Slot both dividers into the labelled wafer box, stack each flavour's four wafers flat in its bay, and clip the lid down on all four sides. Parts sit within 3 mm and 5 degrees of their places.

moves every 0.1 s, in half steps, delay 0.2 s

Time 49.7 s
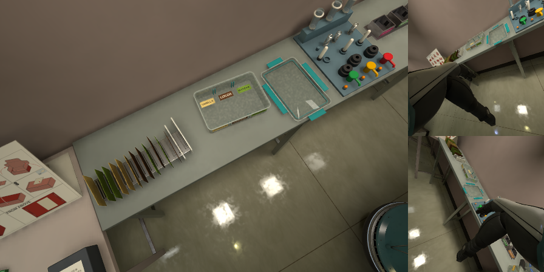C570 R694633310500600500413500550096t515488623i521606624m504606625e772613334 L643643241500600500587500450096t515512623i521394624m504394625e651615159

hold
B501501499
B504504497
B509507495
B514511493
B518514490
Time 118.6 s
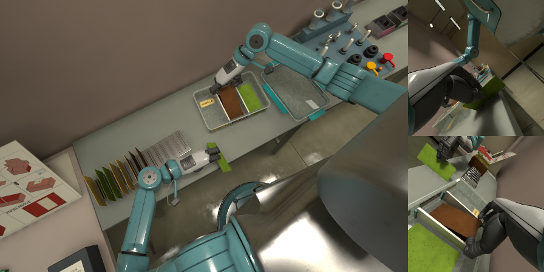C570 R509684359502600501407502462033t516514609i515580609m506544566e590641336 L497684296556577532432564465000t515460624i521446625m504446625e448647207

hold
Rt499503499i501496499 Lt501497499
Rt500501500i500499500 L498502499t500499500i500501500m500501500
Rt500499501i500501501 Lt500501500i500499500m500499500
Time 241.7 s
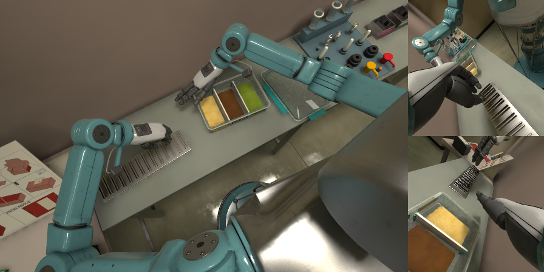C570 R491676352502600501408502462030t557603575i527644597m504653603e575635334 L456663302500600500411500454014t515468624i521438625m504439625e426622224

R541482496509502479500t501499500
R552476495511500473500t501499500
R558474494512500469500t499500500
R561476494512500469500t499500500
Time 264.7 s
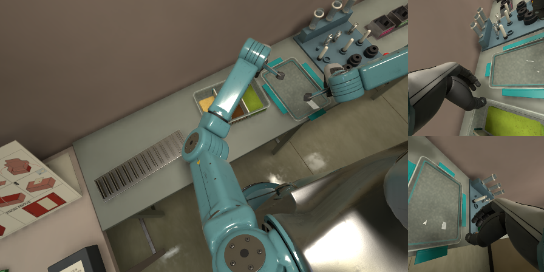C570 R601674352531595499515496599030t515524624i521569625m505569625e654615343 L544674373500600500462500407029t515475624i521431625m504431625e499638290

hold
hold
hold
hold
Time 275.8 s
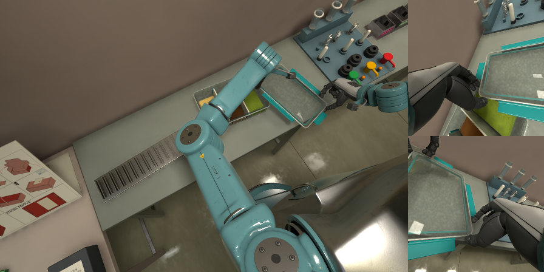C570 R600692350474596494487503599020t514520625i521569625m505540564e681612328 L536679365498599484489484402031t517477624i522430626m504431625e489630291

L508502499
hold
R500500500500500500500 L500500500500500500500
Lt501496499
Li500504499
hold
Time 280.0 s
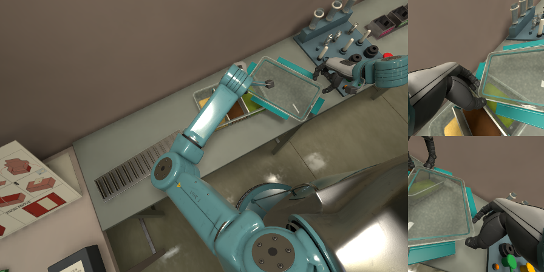C570 R587675359482598495463497593023t511517625i520569625m505540564e674605335 L522675356524597501516497401031t515476624i521430626m504430626e472638272

R438494515499470502500 L478500458500476497500e478506465
R437496517499470502500e452486530 L480500459500476497500
R435496516498470503500e450486529 L480500462500474497500
R434494514499470504500e446484528 L482498463501474496500i500511498
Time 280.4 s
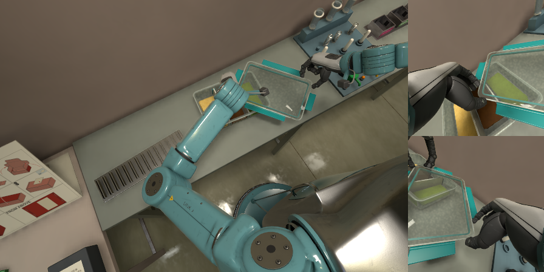C570 R577675364484598491445498584023t511517625i520569625m505540564e667603341 L514675348524597505535496406031t515476624i521430625m504430626e467639264

R432494513500470503500 L481498465501476496500
R429494511499470502500 L483498466501476498500
R429496511499470502500 L484500467501474498500
R429496511499470502500 L485498470502474497500
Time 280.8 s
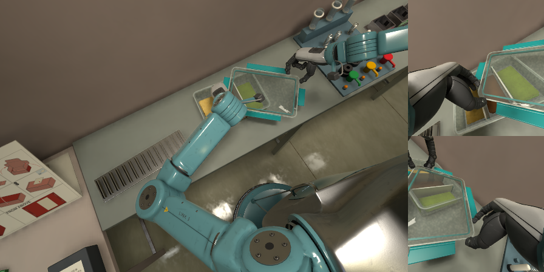C570 R565675368486598488429499571023t511517625i520569625m505540564e656600346 L507676340523597510553496415030t517475624i521431625m504430626e464641257

R430496512499472502500 L480500469500476497500t496503501i501505499
R428496513499472504500 L482500470500476497500t493507502i501503500
R428496513499472504500 L482500473500476497500t493507502i501501500
R425496513500472503500 L484500474501476498500i502499500
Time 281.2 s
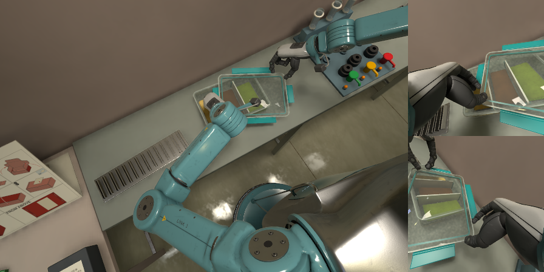C570 R552676371489598484416499555020t514519625i520568625m505540564e641596350 L501676333521597514569496428023t519471624i520438624m504430626e463642251

R424496510499472502500 L484500477501476498500t498502500i502498500
R427498507499472502500 L485500480501476498500i502497500e499502492
R432502503499474502500 L485502482501478498500t498503500i502497500
R440502502499478502500 L489500488501482498500i502497500
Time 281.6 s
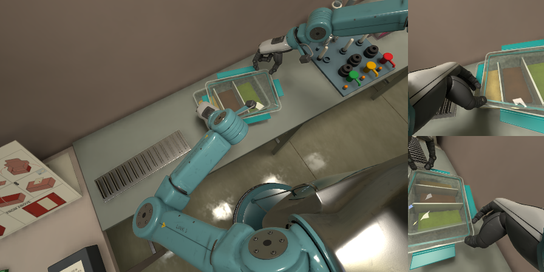C570 R539675375493598483407500537021t513519625i520568625m505540564e627602350 L496676327518597517581495442026t517473624i521435625m504430626e463643248

R458500507500484503500 L488500486500484500500t499501500i500497500
R472500505500490503500 L492500490500488500500i499497501
R486500502 L496500495
R494500501500498500500
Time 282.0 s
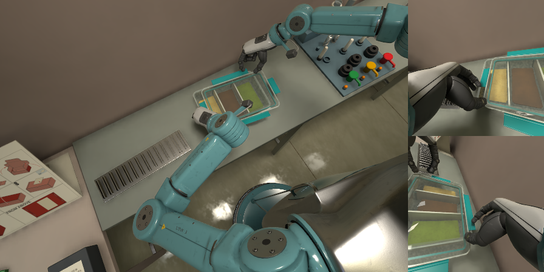C570 R529675376494598481403499525014t518525624i521569625m505540564e616609347 L494676325517596520588494452031t515476624i522431625m504430626e463644247

L498500499
hold
L500500500
R508500503 L503498500499500502500
R517498504501504498500 L504498498494502505500
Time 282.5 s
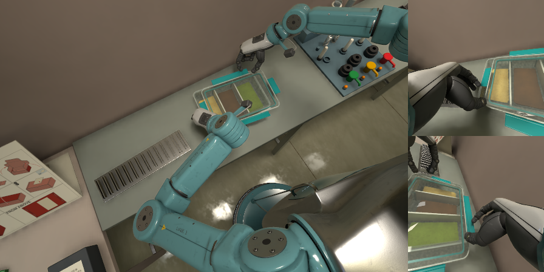C570 R528675376494598481403499524014t518525624i521569625m505540564e614609347 L494676325517596520588494452031t515476624i522430626m504430626e463643247

R530498506504506498500 L507496497488504511500
R540498509505508496500 L511494495482504515500
R542502510503508495500 L515494493479506519500
R531506507502506497500 L519494494477508523500e497464567
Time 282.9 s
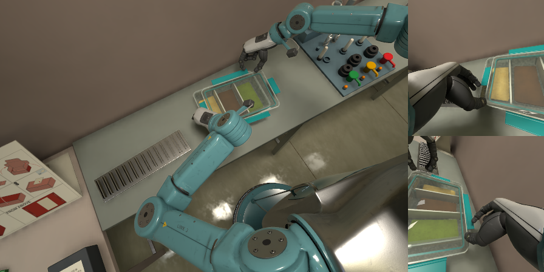C570 R533675377495598483404500527014t518525624i521569625m505540564e621607349 L495675324512598514587496451031t515476624i522430626m504430626e465644252

R522512503501504498500 L515500496479506519500e481436572
R515516503503504500500 L506508495482504515500e483440556
R509518501 L503518495490502508500e492468529
R503516500 L501522498
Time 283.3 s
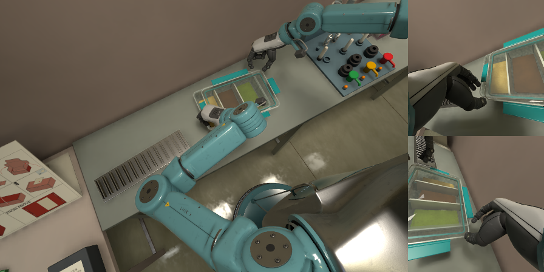C570 R539676378496599485405501531014t518525624i521569625m505540564e625606349 L498675322498600499585501448031t515476624i522430626m504430626e464634265

R498512496 L502516504
R494506488 L505508511
R493500485 L507502515
R492498487 L507500515
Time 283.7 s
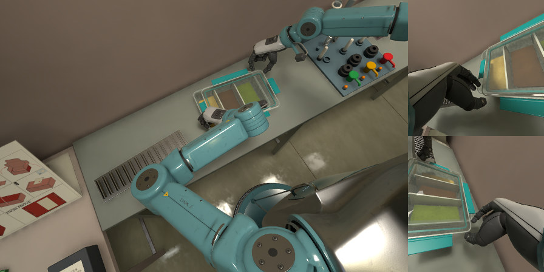C570 R540680378496599486405501532014t518525624i521569625m505540564e625607349 L498679322495600496585502447031t515476624i522430626m504430626e464634266

R492500487 L507498515t501500500
R492500484 L508498513i500502499
R492500487 L508500510t502499500
Rt506505499i500501500 Li501504499
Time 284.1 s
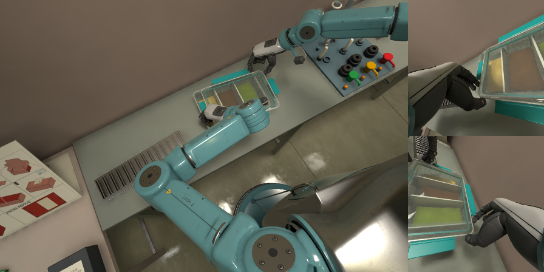C570 R539679376496599486405501532019t514521624i521569625m505540564e625606349 L499679324495600495585502448033t514476624i521428626m504430626e466634268

L507498507501502498500t503498500i501505499
hold
Rt507506500 Lt504498500i502506499
R490498490 L507496505
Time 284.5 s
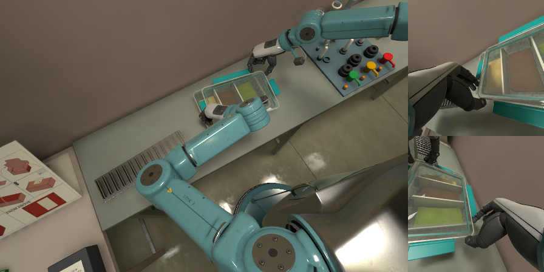C570 R539679375496599486405501532021t513519624i520570625m505540564e625606349 L499679325495600495585502448033t514477624i520428625m504430626e466634268

R487494491497498500500 L504494505i502507499
R477492491497496500500 L498492503501498498500i502508499
R466492493499494502500 L493490500501494498500t504497500
R459494493500492500500 L490494498504494498500i501508499
